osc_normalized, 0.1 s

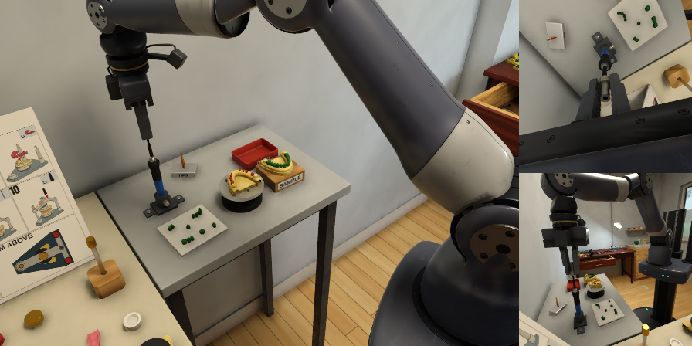R 669 -20 198, 0 0 -100, -75 66 0, 15. Base. Camera 127 452 599, 42 -68 -60, -87 -49 -5

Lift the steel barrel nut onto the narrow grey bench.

[-0.013, -0.031, 0.030, -0.001, -0.001, -0.115, 0.87, 0.000, 0.000, 0.000]
